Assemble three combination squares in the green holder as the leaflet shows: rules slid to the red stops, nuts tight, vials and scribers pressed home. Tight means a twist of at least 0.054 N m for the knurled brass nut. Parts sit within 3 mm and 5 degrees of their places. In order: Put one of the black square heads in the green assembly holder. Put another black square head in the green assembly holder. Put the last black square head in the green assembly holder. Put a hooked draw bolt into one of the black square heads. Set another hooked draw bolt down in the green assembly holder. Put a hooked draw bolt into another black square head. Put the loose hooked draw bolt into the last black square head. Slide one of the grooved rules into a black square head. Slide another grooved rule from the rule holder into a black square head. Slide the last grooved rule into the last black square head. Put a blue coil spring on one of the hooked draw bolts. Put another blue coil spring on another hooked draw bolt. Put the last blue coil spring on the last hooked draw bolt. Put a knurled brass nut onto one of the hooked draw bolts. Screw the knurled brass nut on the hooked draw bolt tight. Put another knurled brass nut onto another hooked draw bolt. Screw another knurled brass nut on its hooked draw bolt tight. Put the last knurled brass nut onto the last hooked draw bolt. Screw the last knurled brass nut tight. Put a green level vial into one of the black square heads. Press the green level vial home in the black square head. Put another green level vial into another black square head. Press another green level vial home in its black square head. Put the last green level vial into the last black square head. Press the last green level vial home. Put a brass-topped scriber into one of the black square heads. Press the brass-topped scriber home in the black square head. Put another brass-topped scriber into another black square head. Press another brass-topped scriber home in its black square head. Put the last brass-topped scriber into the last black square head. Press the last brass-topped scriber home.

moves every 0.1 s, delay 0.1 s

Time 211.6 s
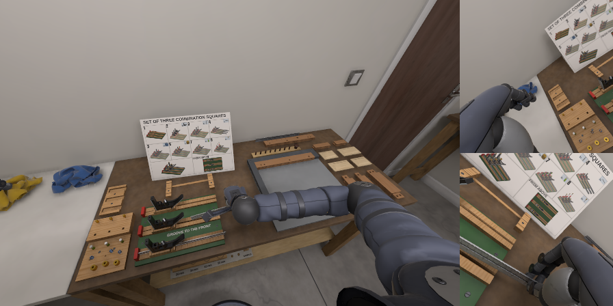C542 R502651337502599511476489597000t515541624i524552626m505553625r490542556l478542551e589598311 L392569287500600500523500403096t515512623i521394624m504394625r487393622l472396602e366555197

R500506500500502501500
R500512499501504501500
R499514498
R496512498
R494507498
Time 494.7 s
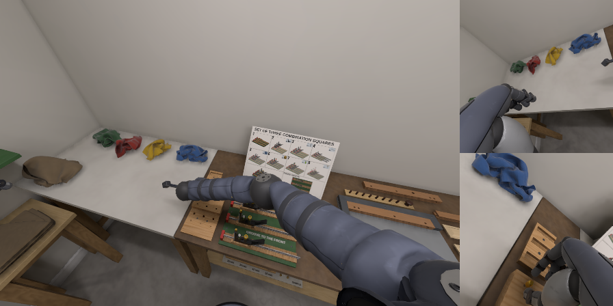C542 R465678369502600506527494596009t515530625i515564626m506544574r490540566l479539560e526596315 L392569287500600500524500403096t515512623i521394624m504394625r487393622l472396602e366556198

hold
hold
Rt500506500i500494500
hold
Ri500494500m500500501
Rt500505500i501494500
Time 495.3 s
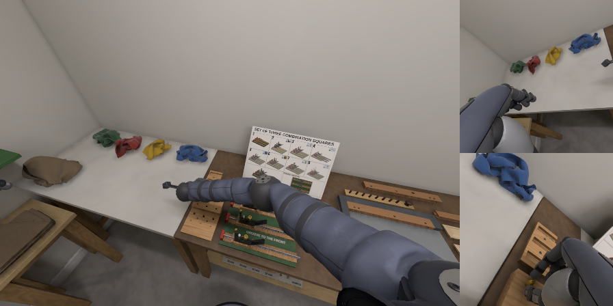C542 R465678369502600506527493596002t515534625i516559626m506544574r490540566l479539560e526597315 L392569287500600500524500403096t515512623i521394624m504394625r487393622l472396602e366556197

Rt500505500i501494500
Rt500501500
Rt501504498i501494498m500500499r500500499l500500499
Rt501506497i501493497m500500497r500500497l500500497
R500495499t501510497
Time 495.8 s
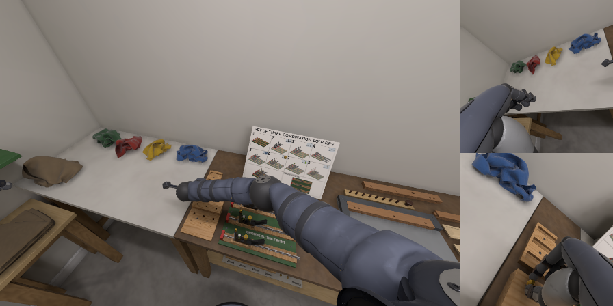C542 R465678369502600506527493596000t515535625i516555626m506544574r490540565l479539559e526597315 L392569287500600500524500403096t515512623i521394624m504394625r487393622l472396602e366556198

R500485499i501493498m500500497r500500497e509499505
R508474499m500500497r500500497l501501497e522496511
R522467496m500500497e537490518
R534464493e547485520
R541466491i501491497m501500497r500501498l500501499e551484517
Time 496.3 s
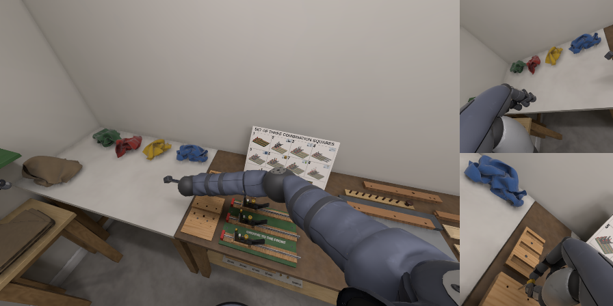C542 R472666368502600507527493596000t515537624i516556626m506544569r490540561l479540555e536594319 L392569287500600500523500403096t515512623i521394624m504394625r487393622l472396602e366556198

R544469490e551484512
R545471489499500499500
R546472489
R547475489
R549478489e550484496
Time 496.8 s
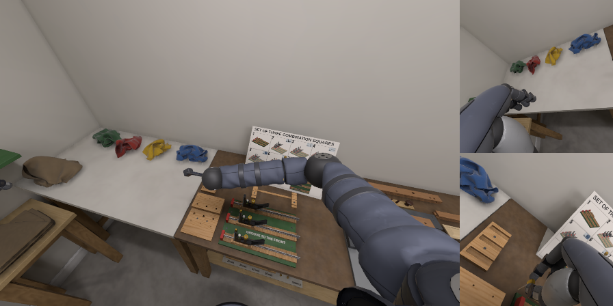C542 R495649362502600507527493596000t515537625i516556626m507544567r490541559l479541554e564586325 L392569287500600500523500403096t515512623i521394624m504394625r487393622l472396602e366556197

R551483488e550484492
R545497490e542491489
R532516493499500499500e527502489
R518522495e513507492
R507513498e505505496
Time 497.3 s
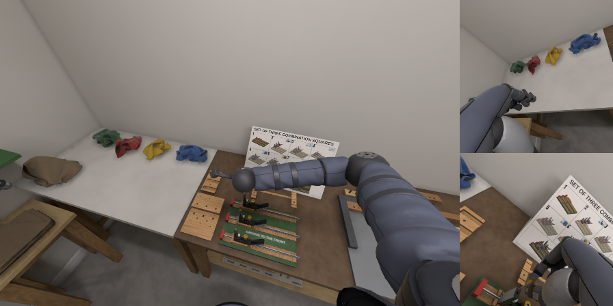C542 R517648357503600506527494596000t515537625i516556626m507544567r490541559l479541554e586581321 L392569287500600500523500403096t515512623i521394624m504394625r487393622l472396602e366556198

R501504500499500500500e501501499
Re500500500
R500499500
R501500499502500499500
R500500499504500498500
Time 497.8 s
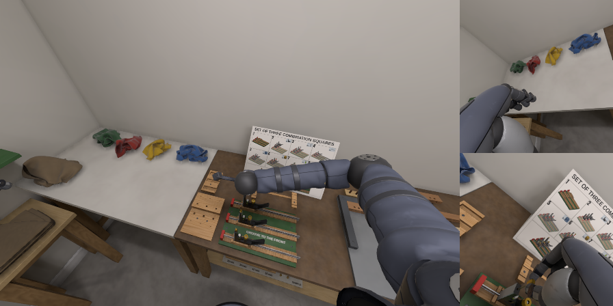C542 R518650357503600505527494596000t515537625i516556626m507544567r490541559l479541554e588582319 L392569287500600500524500403096t515512623i521394624m504394625r487393622l472396602e366556198

R500501499504500498500
R499502500
R500503500
R500503500
R501503500
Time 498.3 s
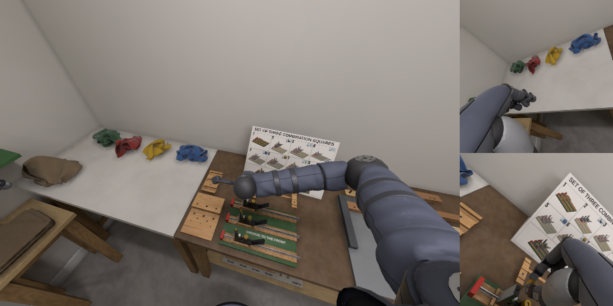C542 R518651357505599510527489596000t515537625i516556626m507544567r490541559l479541554e587583319 L392569287500600500523500403096t515512623i521394624m504394625r487393622l472396602e366556198

R500503500
R500502500
R500501500
hold
hold
R501506499
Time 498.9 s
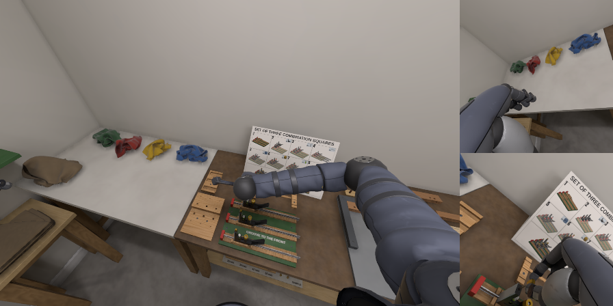C542 R518652357505599510527489596000t515537625i516556626m507544567r490541559l479541554e587584319 L392569287500600500523500403096t515512623i521394624m504394625r487393622l472396602e366556198

R500512500
R500515500
R500514500e497504500
R500511500
R500506500
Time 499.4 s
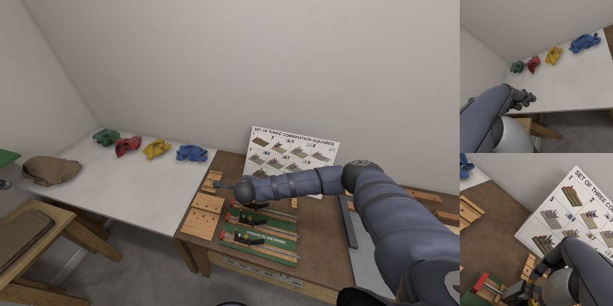C542 R519658357505599510527489596000t515537625i516556626m507544567r490541559l479541554e586586319 L392569287500600500524500403096t515512623i521394624m504394625r487393622l472396602e366556198

hold
hold
hold
Rt500504499i500496499
Rt499500500i500499500
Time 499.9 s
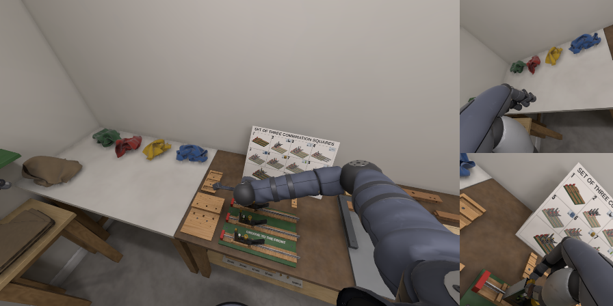C542 R518660357505599510527489596000t515537625i516556626m507544567r490541559l479541554e585587319 L392569287500600500524500403096t515512623i521394624m504394625r487393622l472396602e366556198

R500500500t500498500i500501500
Rt500497500i500503500
Rt500497500i499504500
Rt500494499i499508499m500500502r500500502l500500501
Rt500496499i499506499m500500505r500500503l500498503
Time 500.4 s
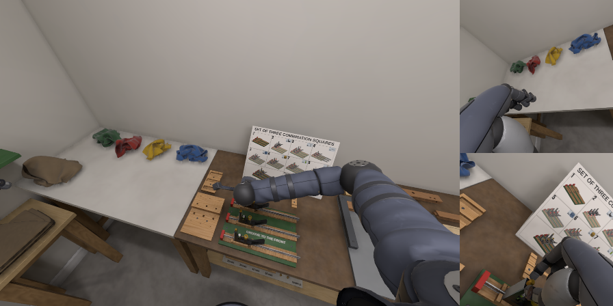C542 R518660357505599510527489596003t515533625i516558626m507544567r490541559l479541554e585587319 L392569287500600500523500403096t515512623i521394624m504394625r487393622l472396602e366556198

Rm499500505r500500504
Ri500501500m499500505r500501503l501499504
Rm499500502r500500502l501500502
R500496500t500500501m500500502r500500502l501500502
R500488499l500500501
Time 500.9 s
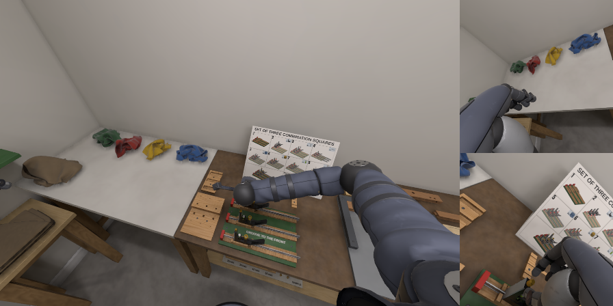C542 R518660357505599510527489596009t515530624i515564626m506544573r490541564l479539558e585587319 L392569287500600500523500403096t515512623i521394624m504394625r487393622l472396602e366556198

R499486496500500501500r500500502
R497492489498500502500
R497500488497500502500
R498505492498500502500
R499507497
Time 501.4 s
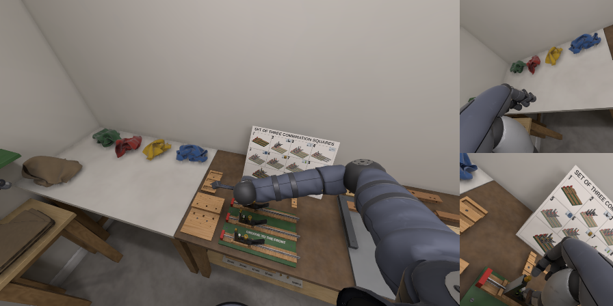C542 R517656353503600508527492596009t515530625i515564626m506544574r490541566l479539559e587586319 L392569287500600500524500403096t515512623i521394624m504394625r487393622l472396602e366556198

R500507499
R500507499
R500509498
R500511498
R501513498e497502500
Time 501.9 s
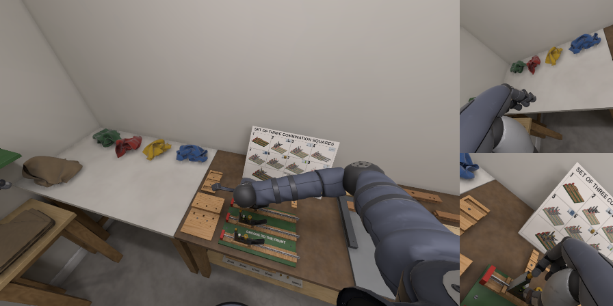C542 R517657353501600508527491596009t515530625i515563625m506544574r490541566l479539559e586587319 L392569287500600500524500403096t515512623i521394624m504394625r487393622l472396602e366556198

R501515498
hold
Ri500501501
hold
hold
R498498495t500492500i499511501
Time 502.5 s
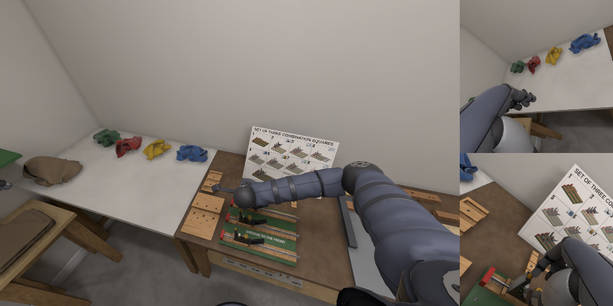C542 R517658354501599510528490596009t515530625i515563625m506544574r490541566l479539559e586587319 L392569287500600500524500403096t515512623i521394624m504394625r487393622l472396602e366556198

R494484492t501485500i500521501
R482476486t500486500i500519500
R470477475i500508499e474499510
R463480468i500499499e465502511
R462483467e461506509
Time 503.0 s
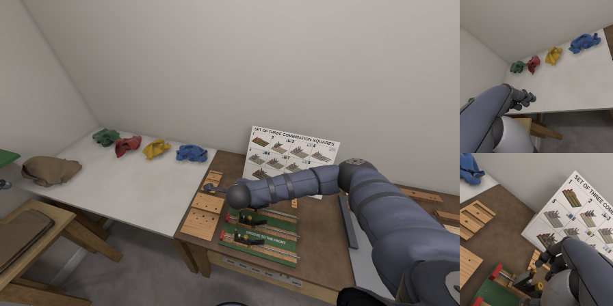C542 R509650345501600507527493596033t515515625i515583626m506544574r490541566l479539559e580586320 L392569287500600500523500403096t515512623i521394624m504394625r487393622l472396602e366556197

R463484469i500498500e459508506
R464485470e457507504
R464485469e453500504
R463485469e449489506
R462485469e446479506
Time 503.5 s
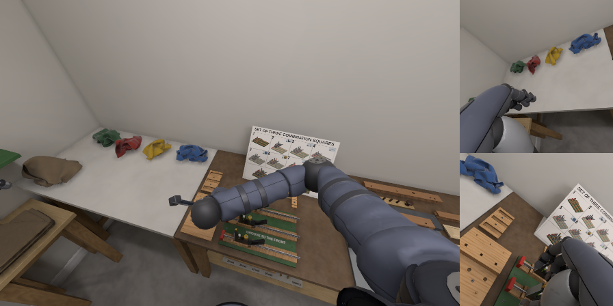C542 R489641328502600507527493596032t515514625i515579625m506544574r490541566l479539559e558589324 L392569287500600500523500403096t515512623i521394624m504394625r487393622l472396602e366556197

R463486469e445472503
R466487471e449472499
R472489475e458477496
R484494485499500500500e475487496
hold
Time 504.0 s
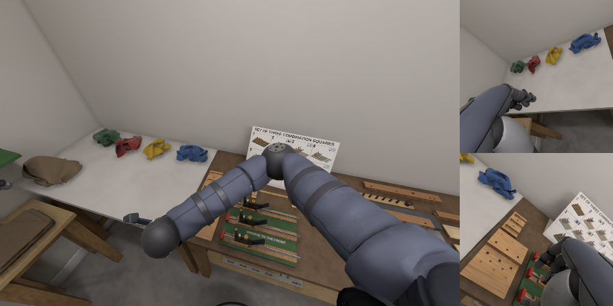C542 R471634312502600508527492596032t515514625i515579625m506544574r490541566l479539559e531576325 L392569287500600500524500403096t515512623i521394624m504394625r487393622l472396602e366556198

R501500500
hold
hold
hold
hold
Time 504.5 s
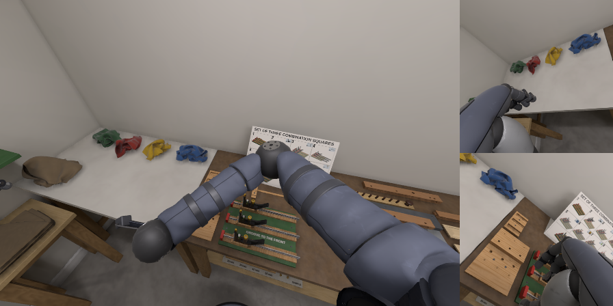C542 R469633311502600507527493596032t515514625i515579625m506544574r490541566l479539559e528575325 L392569287500600500523500403096t515512623i521394624m504394625r487393622l472396602e366556197

hold
hold
hold
hold
hold
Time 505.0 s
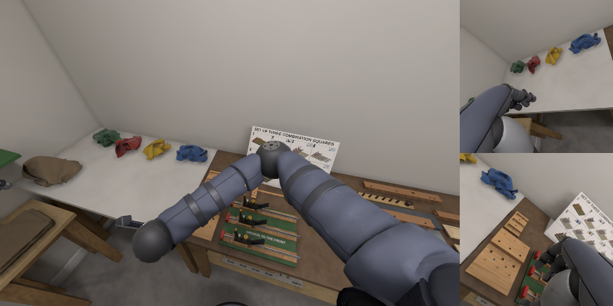C542 R469633311502600507527493596032t515514625i515579625m506544574r490541566l479539559e528575325 L392569287500600500524500403096t515512623i521394624m504394625r487393622l472396602e366556197

hold
hold
hold
hold
hold
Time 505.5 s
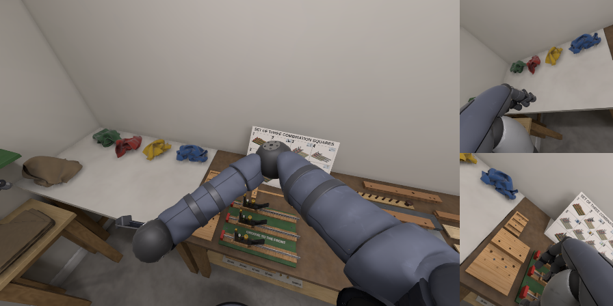C542 R469633311502600507527493596032t515514625i515579625m506544574r490541566l479539559e529575325 L392569287500600500524500403096t515512623i521394624m504394625r487393622l472396602e366556198

done
